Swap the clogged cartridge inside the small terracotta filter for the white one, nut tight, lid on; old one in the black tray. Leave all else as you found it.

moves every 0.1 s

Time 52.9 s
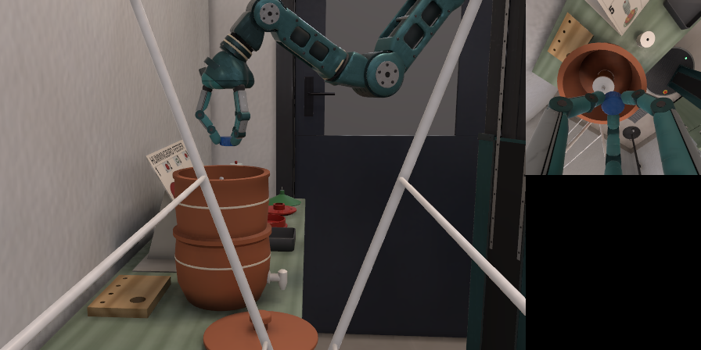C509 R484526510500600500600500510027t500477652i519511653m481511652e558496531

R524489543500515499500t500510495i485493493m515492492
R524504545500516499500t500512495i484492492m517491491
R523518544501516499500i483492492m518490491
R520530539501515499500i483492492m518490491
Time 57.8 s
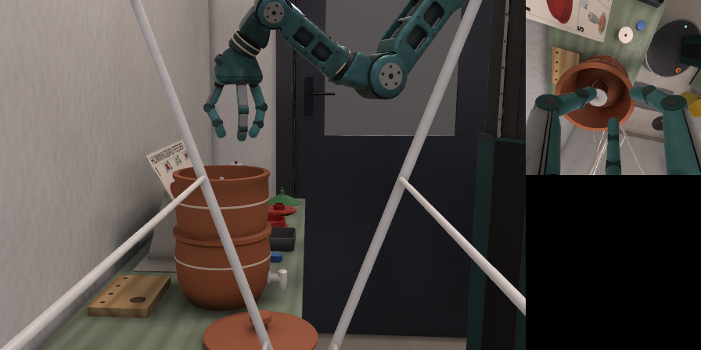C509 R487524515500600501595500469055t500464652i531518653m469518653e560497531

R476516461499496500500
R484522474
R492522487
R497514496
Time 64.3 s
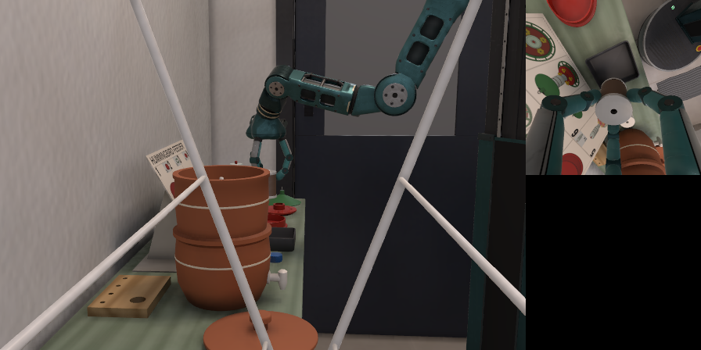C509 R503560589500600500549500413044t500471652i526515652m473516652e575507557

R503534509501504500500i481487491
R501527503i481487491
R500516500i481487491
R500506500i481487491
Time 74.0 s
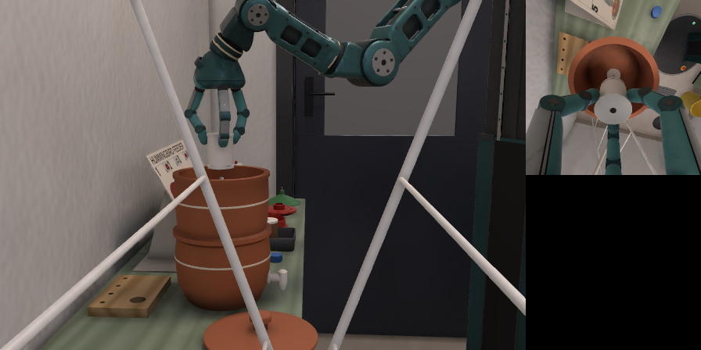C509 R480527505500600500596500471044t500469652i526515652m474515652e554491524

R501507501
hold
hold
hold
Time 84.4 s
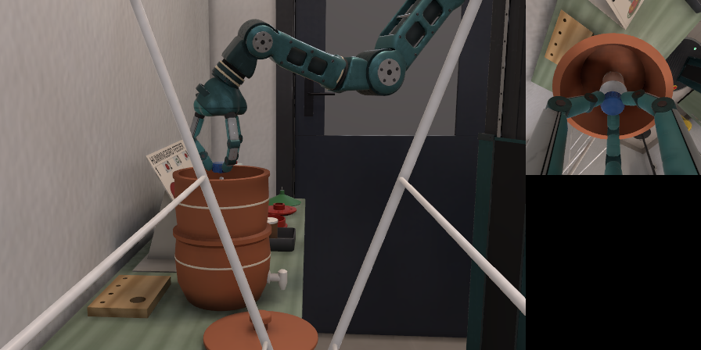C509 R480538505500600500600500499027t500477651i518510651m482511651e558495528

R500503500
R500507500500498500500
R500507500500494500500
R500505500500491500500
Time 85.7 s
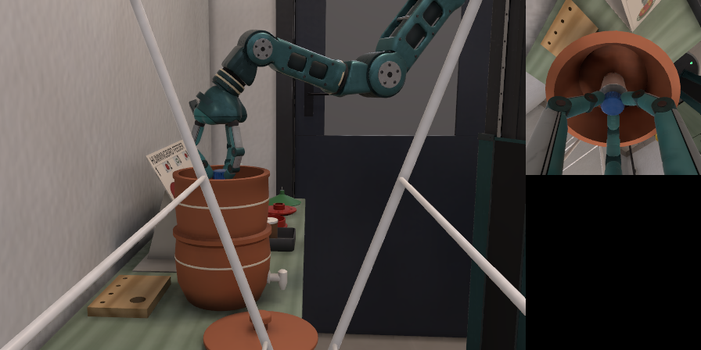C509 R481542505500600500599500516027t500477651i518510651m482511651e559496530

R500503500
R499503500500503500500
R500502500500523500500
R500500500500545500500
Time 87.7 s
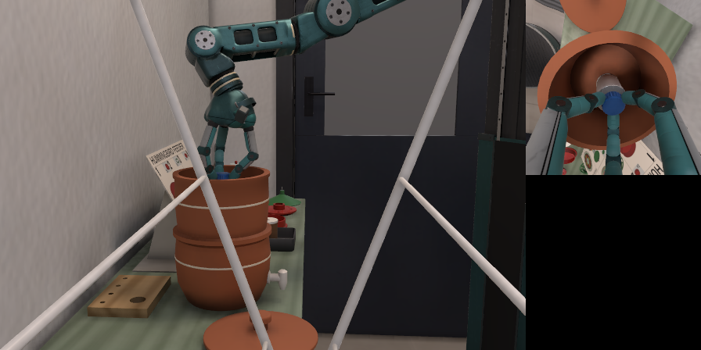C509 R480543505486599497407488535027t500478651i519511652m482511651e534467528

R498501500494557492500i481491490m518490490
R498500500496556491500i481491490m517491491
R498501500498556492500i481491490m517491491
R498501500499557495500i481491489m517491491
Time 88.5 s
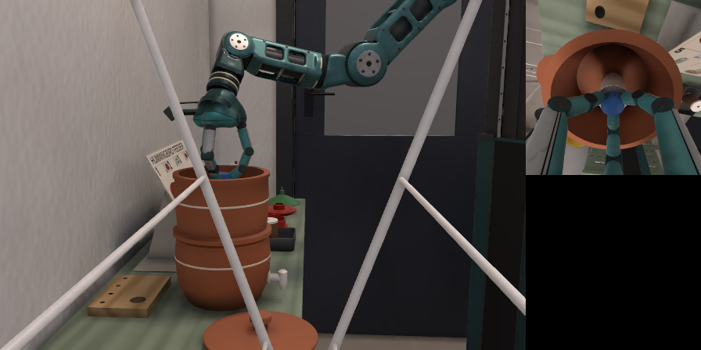C509 R481543506501600501548499588026t500477651i518510651m482510651e551491535

R499500500500557502500i482492491m517492491
R499500499500552502500i482492491m517492491
R499500499500533502500i482492491m517491491
Ri482492491m517491491
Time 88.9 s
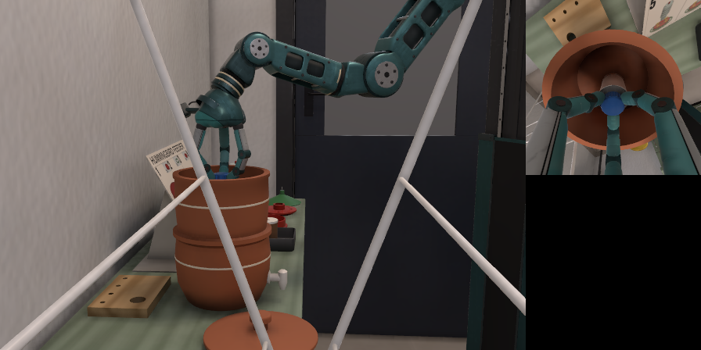C509 R481543505500600500590500544026t500477651i518511651m482510651e558496532

Ri482492491m517491492
Ri482492491m517491492
Rt500509497i486494494m513493494
Rt500503499i495498498m505498498
Rt500499500i501500500m499500500
R499500500t500499500
R499500500500495500500t500498500i501501500m499501500
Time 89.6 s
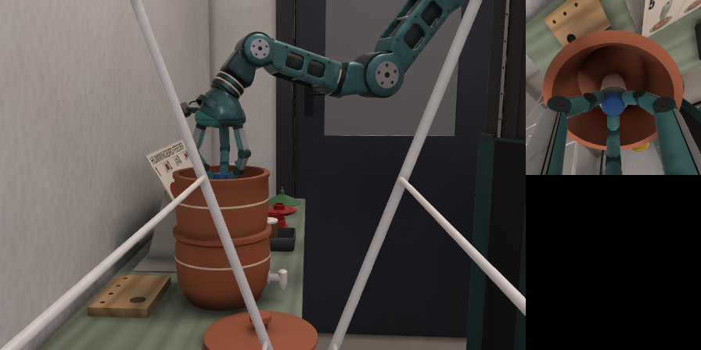C509 R480543505500600500590500545030t500476652i520512652m480512652e558496532

R500500500500475499500t500498500i501501500m499501500
R500500501500455499500t500497500i502501500m498501500
R499500501500445500500t500499499i502501499
R499500500499443500500t500498500i503502500m498501500
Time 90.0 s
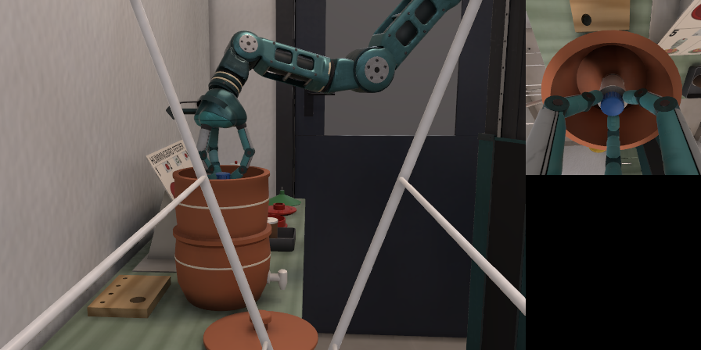C509 R480543506500600501560499580034t500474652i521512652m478512652e553493535

R499500500499444499500m498501500
R499499500499444500500t500498501i502501501m497501501
R500499500500443502500i502501501
R501499500500443505500
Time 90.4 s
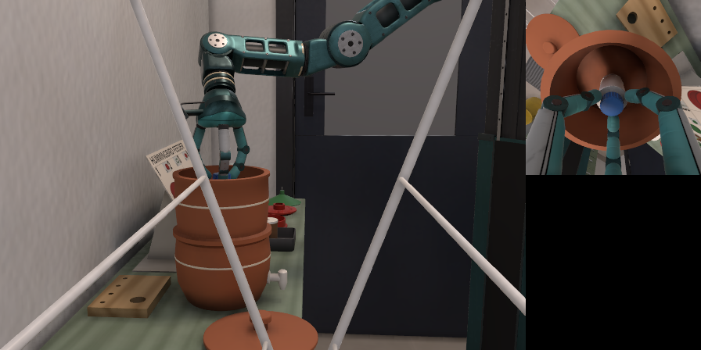C509 R480543506498600500469499595040t500472652i524514652m476514652e540479535

R502499499500444508500t500499500
R502498500501444509500
R501498500504444509500
R501498499506444509500
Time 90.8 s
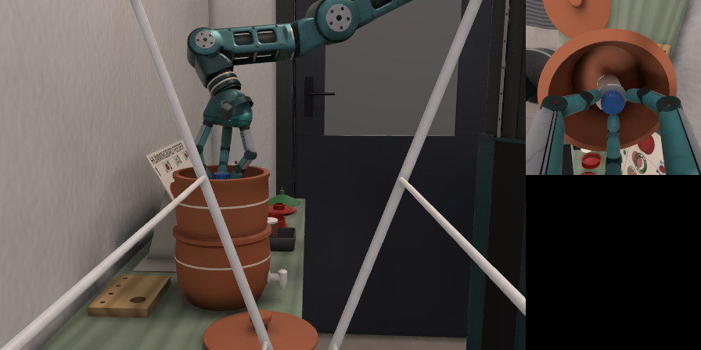C509 R480543506486599496409489539041t500471652i525514653m475514653e534468530

R501498499507444508500
R501499499509445506500
R500499499511445504500
R500500499511444502500
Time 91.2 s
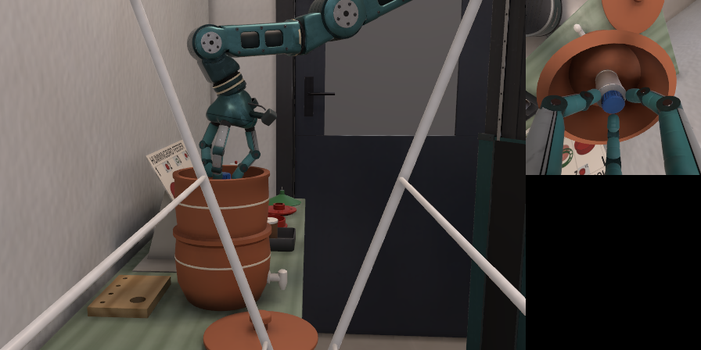C509 R481542506481598493408480466041t500471652i525514653m475514653e536468523

R499501499511444499500
R498502500511445497500
R497500499510444496500
R498500499508443494500
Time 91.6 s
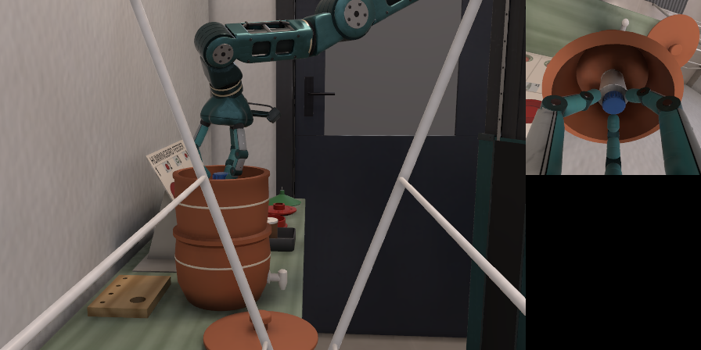C509 R480543506490599495465492407041t500471652i525514653m475514653e540470517

R499500499506443494500
R499500499504444496500
R500501500503444498500
R501500501501444500500
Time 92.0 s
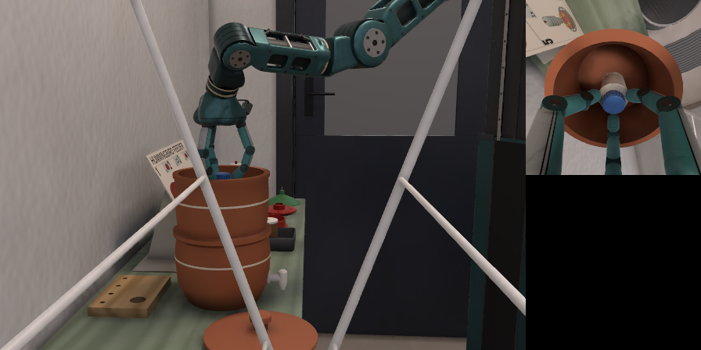C509 R480543505500600499547499412041t500471652i525514653m475514653e549484519

R501500501500443500500
R500500501500443500500
R500500501500444501500
R500500501500448501500
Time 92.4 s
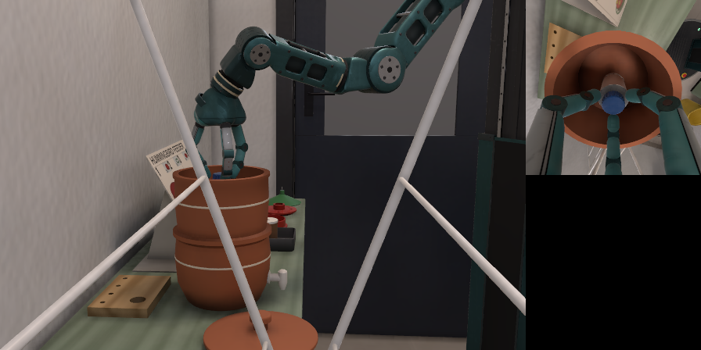C509 R480542505500600500599500489041t500471652i525515653m475514653e558495527

R499500500500468501500
R499500500499488500500
hold
hold
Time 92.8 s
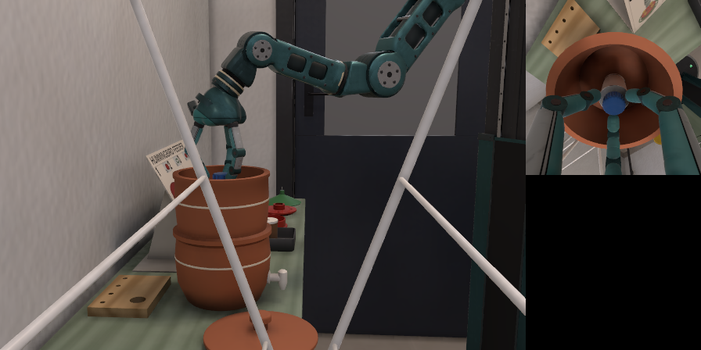C509 R480542505500600500598500519041t500471652i525515653m475514653e559496530

hold
hold
R501501501
hold
hold
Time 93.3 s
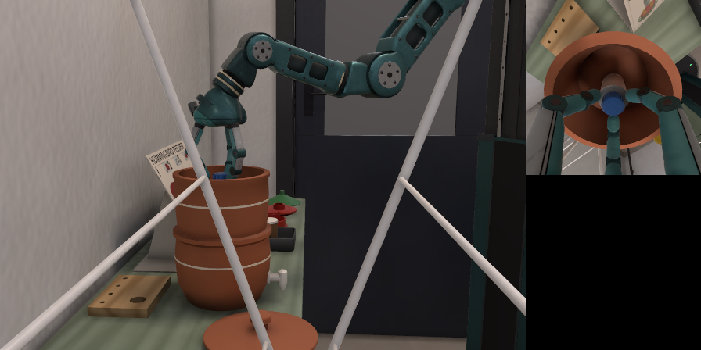C509 R480543506500600500598500518041t500471652i525515653m475514653e559497530

hold
Rt500504500i495497500m505497500
R500500500500501500500
Rt500504500
Rt500504501i495497500m505497500
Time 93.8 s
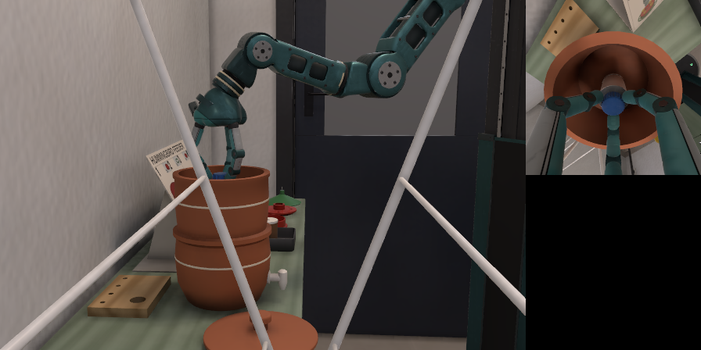C509 R480543505500600500598500517032t500475652i521512653m479512653e559497530

Rt500504501i495497500m501500500
R500500500500501500500t500505500i498499500
Rt500503498i495497497m506497497
R500500500500505500500t500507496i490494494m513493494
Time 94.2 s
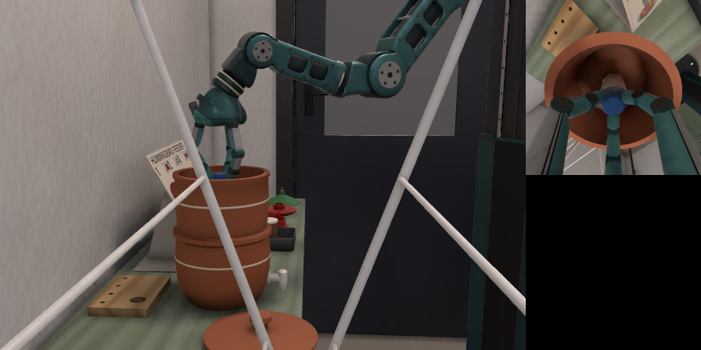C509 R480543506500600500599500516030t500477653i519511653m479512653e559496530

R501500500500524500500t500508496i488493494m514492494
R501500500500545500500i489494495
R500500500500555500500t500509496i489494495
R500499500500556500500t500510496i488493494m514492493
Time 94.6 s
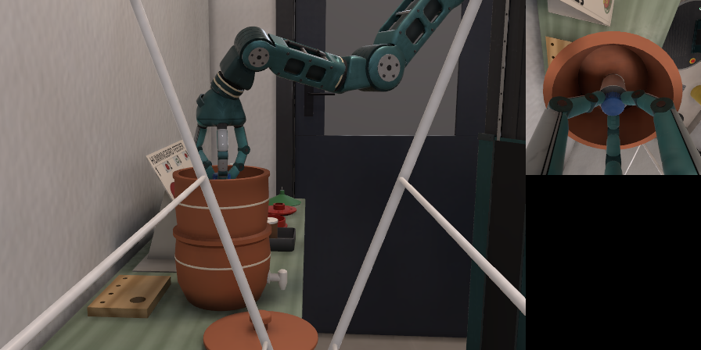C509 R481543505500600499587500451027t500477652i518511652m480511653e557493525

R500499499500556500500t500511495i486492493m516491492
R499499499500557500500i485492493m517490492
R500499500499557502500
R500499500497556505500m516491492
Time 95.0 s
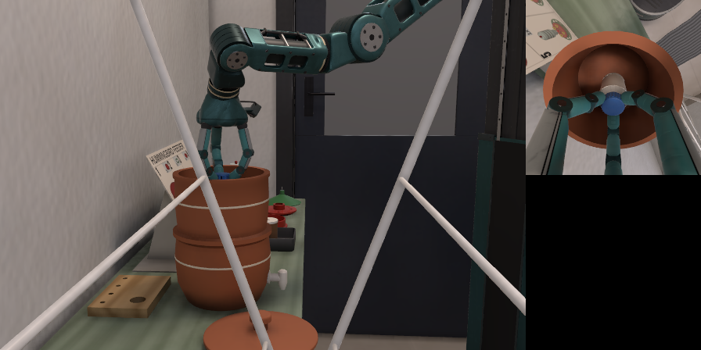C509 R481543505497600499521499402027t500478652i518511652m481511653e546479518

R501499500495556506500
R501499501493556507500
R500499501491556506500
R500499501489556504500
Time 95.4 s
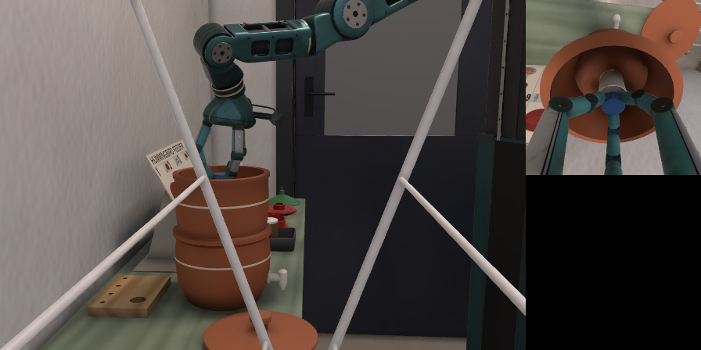C509 R481543505485599495441487420027t500478651i518511652m480511653e539469518

R500499501489556502500
R500499501489556500500
R499500501489556498500t500509497i484492492m517490491
R499500501489556496500i483491491
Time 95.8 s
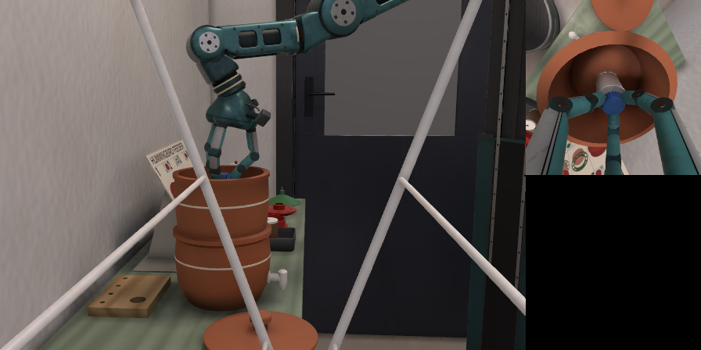C509 R481543505482598495402482494027t500478651i519511653m481511653e535467525

R499500501491556494500
R498500501493556492500
R498500501495556491500
R498500501496556491500t500510496i483492491m516492492
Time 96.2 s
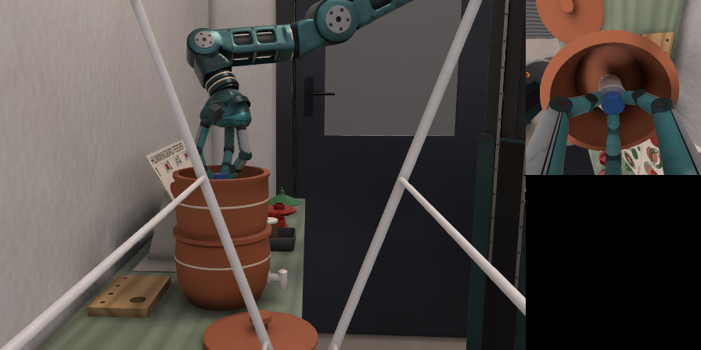C509 R480543505493600499429495570027t500478652i519511653m481511652e535470531

R499500501498557493500
R499500501499557495500
R500500501499557498500
R500500501499558500500
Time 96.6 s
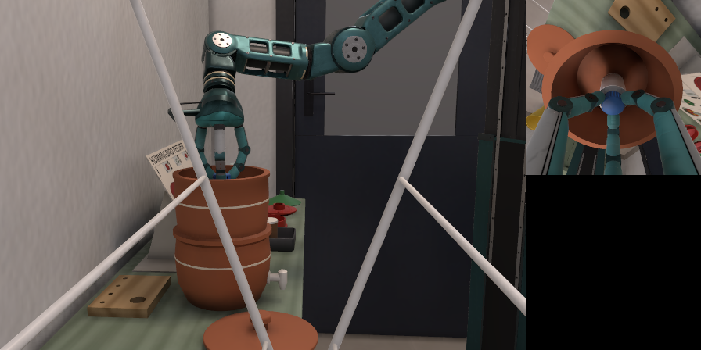C509 R480543505501600501506499600027t500477652i518511652m481511652e544484535

R500500501499558502500
R501500501499557502500
R501499501500557502500
R500499500500553502500
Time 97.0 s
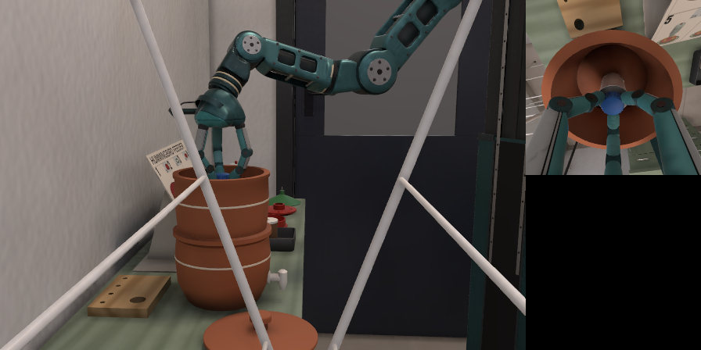C509 R480543506502600500573499568027t500477652i518511652m481511652e556495534

R500499500500533502500
hold
hold
R499499500500500501500
hold
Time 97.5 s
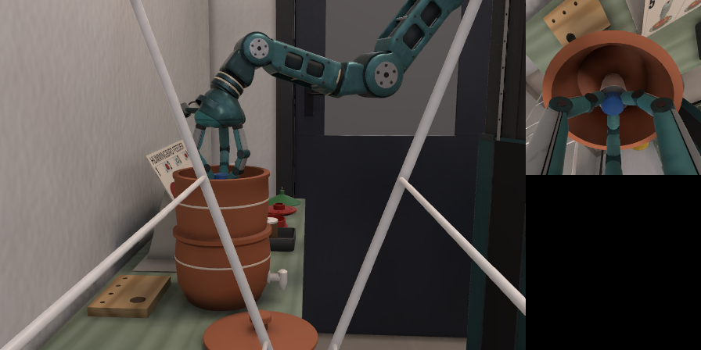C509 R480543505501600500590500545027t500477652i518511652m481511652e558496532

Rt500509497i488494495m512494495
Rt500503499i496498499m504498499
R500499500t500499500i501500500m499500500
R500500501500499500500t500498500
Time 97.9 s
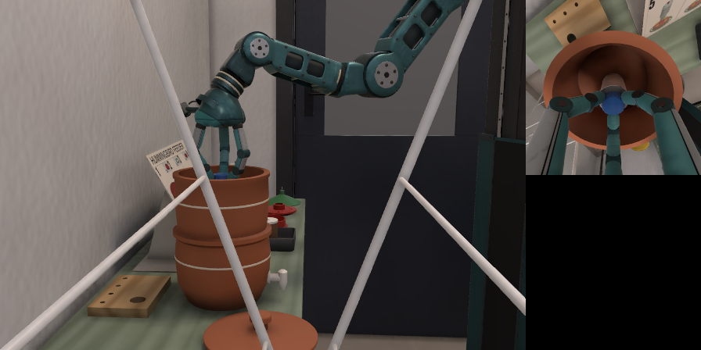C509 R480543505500600500590500545029t500477653i519511653m480512653e558496532

R500500501500495500500i501501499m499501499
R500500500500476500500t500498500i502501500m499501500
R500500500500455500500t500495500i505503500m496503500
R500500501500445500500
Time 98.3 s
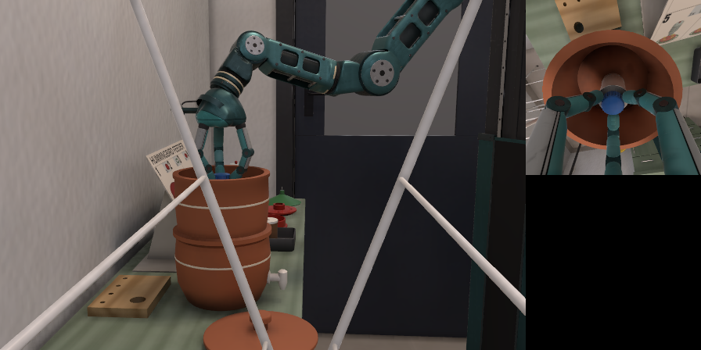C509 R481543505500600500568500573035t500473653i522513652m478513653e556495534

R499500501500444500500t500497500
R499500500500444499500
R499500499500443500500
R500499500500443502500
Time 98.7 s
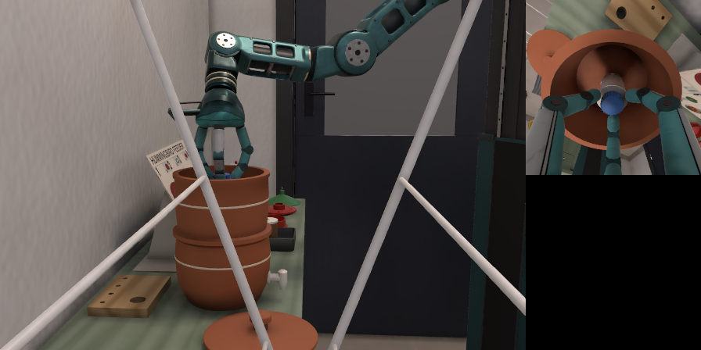C509 R480543506500600501500499600041t500470653i525514652m475514653e544483535

R501499500500444505500
R501499500500443507500
R502499500501443509500
R502498500503444510500
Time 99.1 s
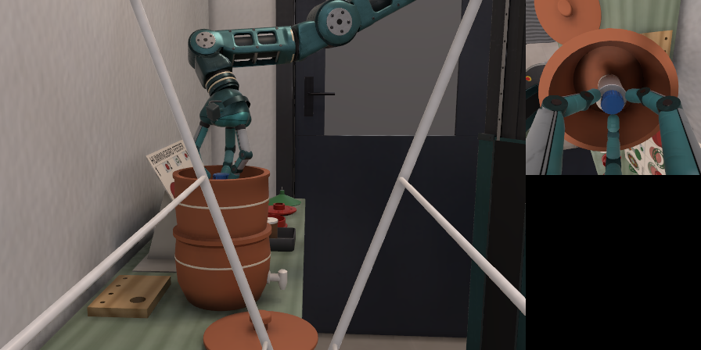C509 R480543506489599497418493557042t500470653i525514652m475515653e535470532

R501498499506445509500
R501498499508445507500
R501499499509444506500
R500500499510444504500
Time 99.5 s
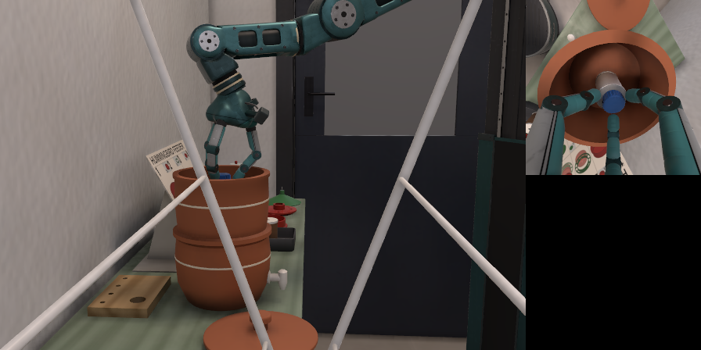C509 R481542506482598493405480476042t500470653i525514652m475515653e536469525

R499500500511445502500
R498500500511445500500
R499501499511444498500
R498501498510443495500
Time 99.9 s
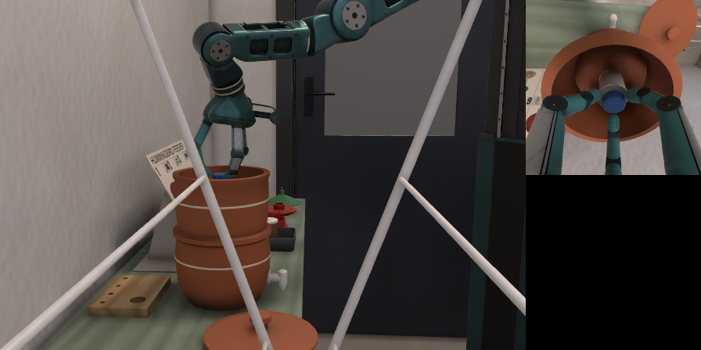C509 R481543506488599494456489411042t500470653i525514652m475515653e539470518

R498501499509444494500
R498500499507444495500
R499501499504443496500
R500501500502443498500
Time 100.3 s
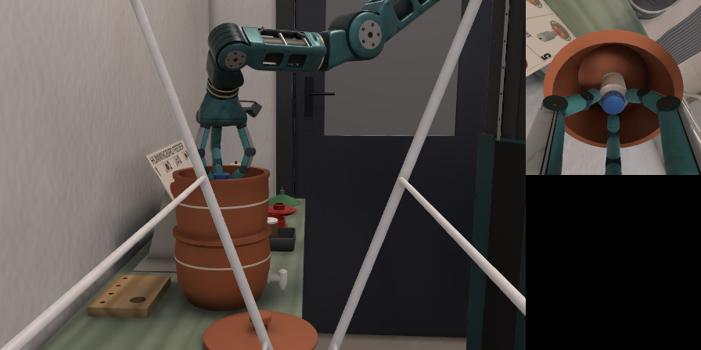C509 R480543505499600499538499408042t500470653i525514652m475515653e547480518

R501501501501444499500
R501500501501444500500
R500500501500444501500
R500501501500444501500
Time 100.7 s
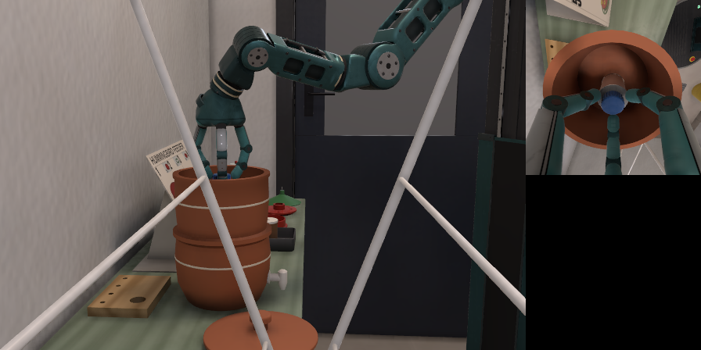C509 R481543505501600500595500468042t500470653i525514652m475515653e557493525

R500500501500448500500
R499500501499467500500
R499500500499488500500
hold
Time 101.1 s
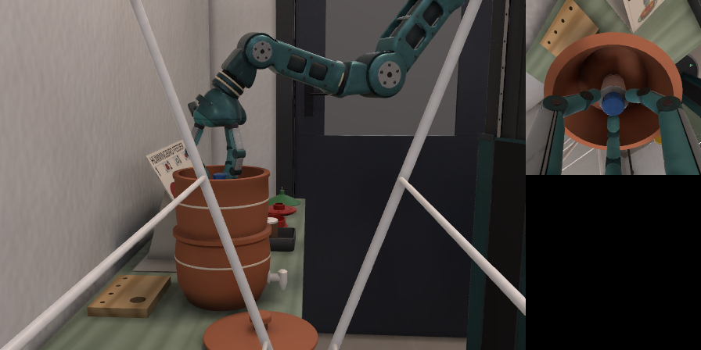C509 R480543506500600500598500518042t500470653i525514652m475515653e559496530

hold
R501500500t500503500i498499500m503498500
Rt500505500i496498500m505497500
R500500501500501500500t500505500
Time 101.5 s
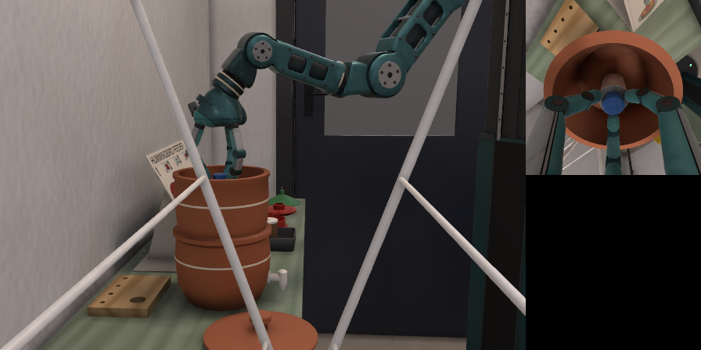C509 R480543505500600500598500518037t500473653i524514652m477513653e559496530

Rt500505500i496498500m505497500
R500500500t500505500i496498500m505497500
R500500500500501500500t500503500i496498500m501500499
Rt500500499i496498500
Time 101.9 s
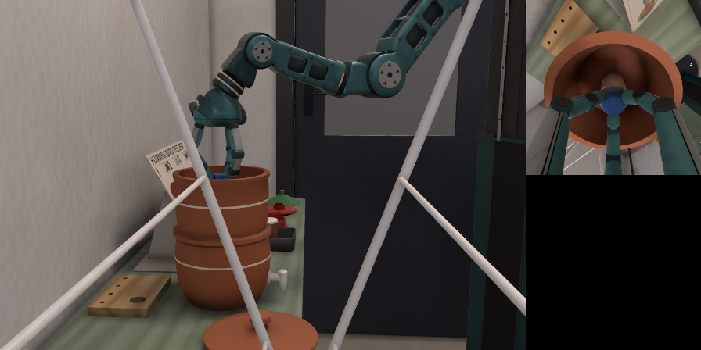C509 R480543505500600500599500517030t500477653i520511653m479512654e559496530

R500500500500505500500t500505498i496498498m507496497
R501500500500524500500t500509496i491495495m513493495
R501500500500545500500t500511496i490494494m514492494
R500500499500554500500m514492494
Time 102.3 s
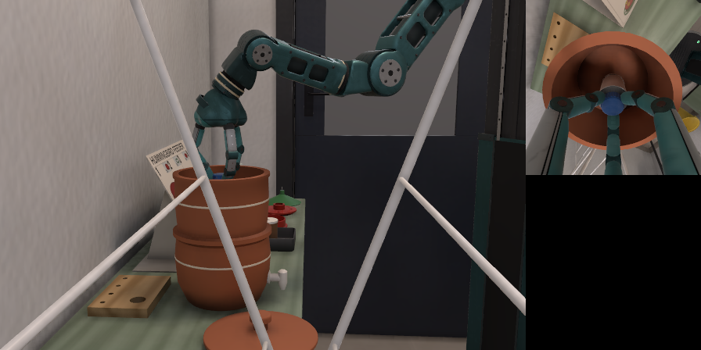C509 R481543506500600500600500492028t500477652i518511652m480511653e558495527

R500500499500556500500t500512496i489494495m515491493
R500499499500557500500t500512495i487493494m516490492
R500499500500557500500t500513495i486492493m517490492
R500499500499556502500
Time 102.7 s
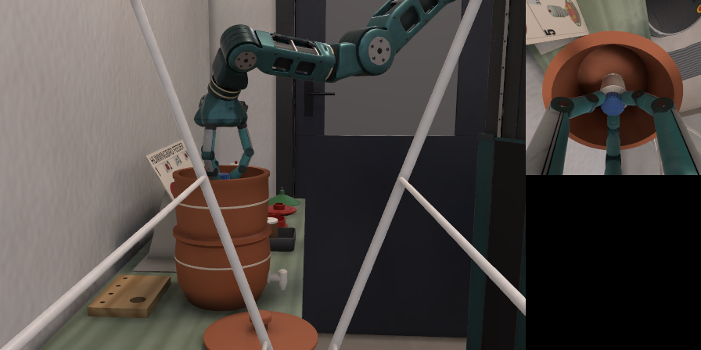C509 R481543505500600499550499414027t500478652i518511652m481511653e549483519

R500499500497556505500
R500499500495556506500
R501499501493556507500
R500499501491556506500
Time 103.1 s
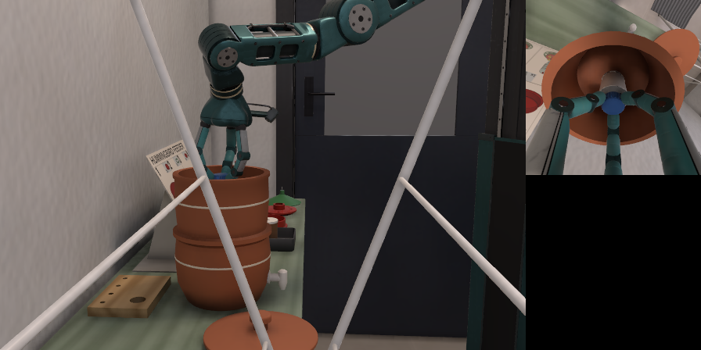C509 R481543505489599497469493405027t500479652i518510652m480511653e540471517

R500499501489556504500
R500499501488556502500
R499499501488556500500
R499500501489556498500
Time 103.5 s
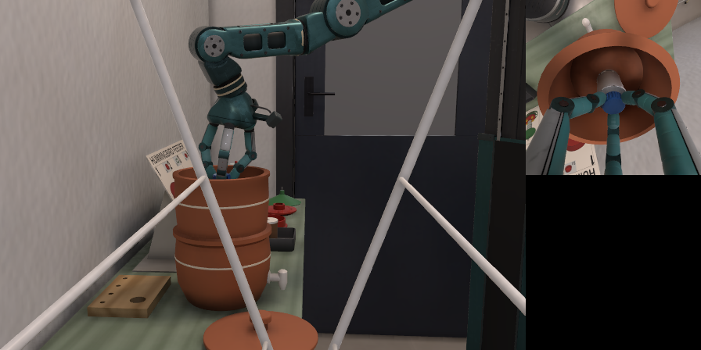C509 R481543505482598495410481462027t500480652i519511652m480511653e536467523

R498500501489556496500
R498500501490556494500
R498501501492557492500t500511496i484491492
R497500501494557491500
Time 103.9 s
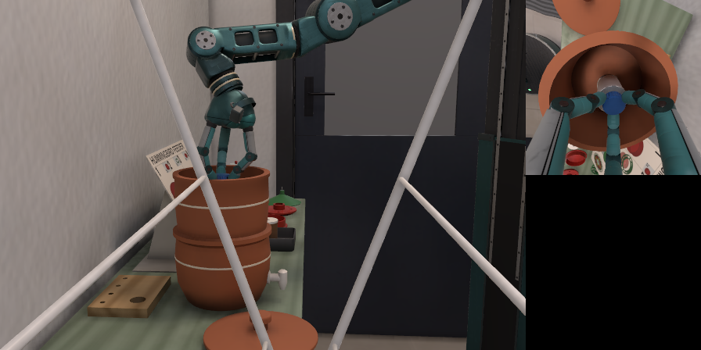C509 R481543505487599498411490544027t500479652i520511653m481511653e535469530

R497500501496557491500
R498500501498557492500
R499500501499557495500
R499500501499557498500
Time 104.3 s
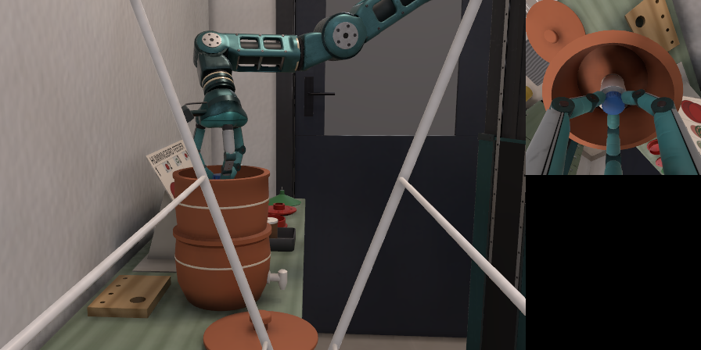C509 R480543505500600502474498597027t500478653i519511652m481511653e541479534

R500500502498557501500
R500500502499558502500
R501500501499557502500
R501500501499557502500
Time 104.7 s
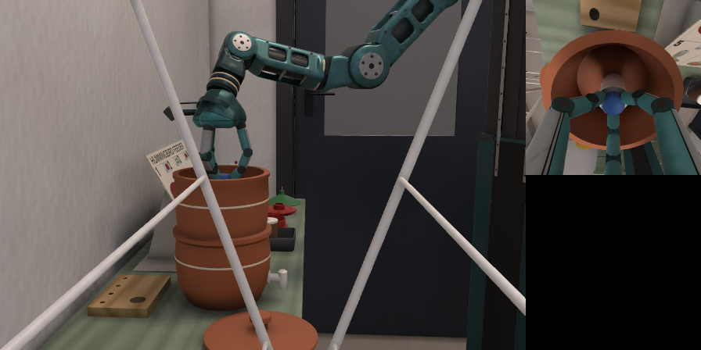C509 R480543505501600501556499583027t500478653i519511652m481511653e553493535

R500500501499553502500
R500499501500533502500
R500499500500512502500
R500500500500502501500
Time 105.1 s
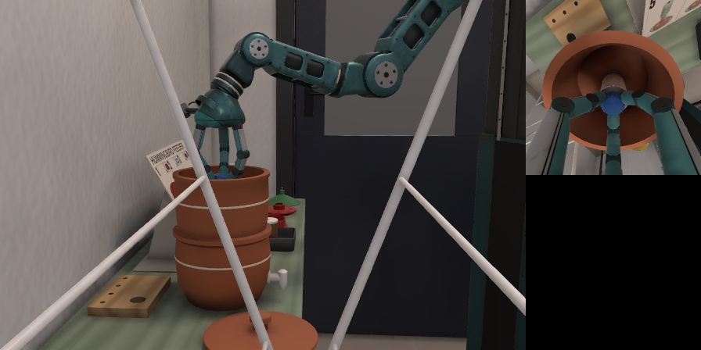C509 R480543505500600500590500544027t500478653i519511652m481511653e558496532

R500499501t500511495i487493494m514492494
Rt500507497i492496496m509495496
Rt500502499i497499499m503498499
Rt500499500i501500500m500500499
Rt500499500m499500500
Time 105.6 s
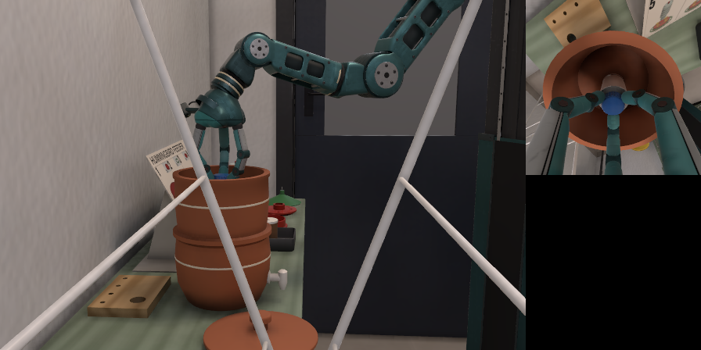C509 R480543505500600500590500545029t500477653i520511652m480512653e558497532

R500500500500495500500t500499500i501501500m499501500
R500500500500476500500t500498500i502501500m499501500
R500500500500456500500t500494500i505503500m495503500
R500500501500446500500t500493499i505503500m495503499
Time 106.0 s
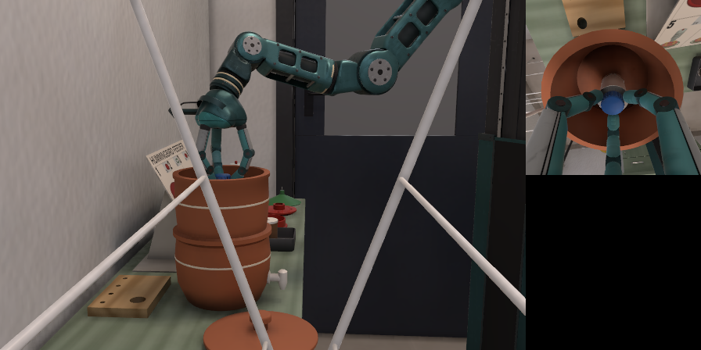C509 R481543506500600501561499579037t500472653i523513652m477513653e556495534

R499500501500444500500t500496499m497502499
R499500500500443500500t500499499
R499499499500444500500t500501500
R500499500500444502500
